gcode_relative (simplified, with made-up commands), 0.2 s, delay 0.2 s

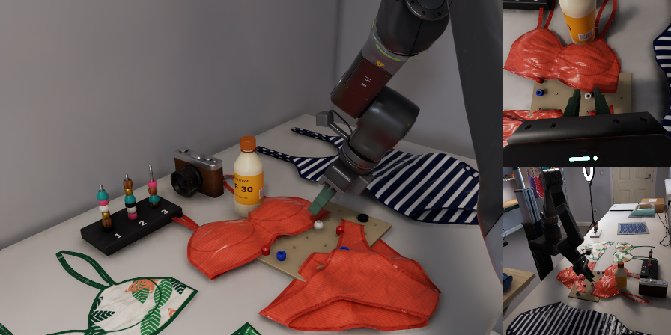R 602 -301 65, 47 17 -87, 34 -94 -1, 25. Base. Camera 77 274 526, 70 -55 -45, -62 -78 -1

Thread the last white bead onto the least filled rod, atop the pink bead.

G91 G1 X-0.6 Y-0.3 Z-0.2
